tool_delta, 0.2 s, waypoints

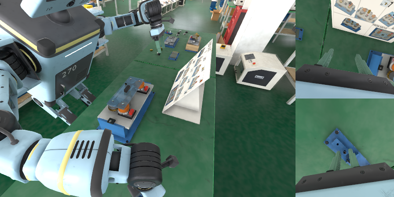R 1 500 103, 0 100 0, 63 0 -78, 25. L 92 337 796, 29 95 -11, -35 0 -94, 68. Base. Camera 533, 2 69 72, 100 -2 0

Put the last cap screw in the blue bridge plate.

R500500505 L500500500 B500500500
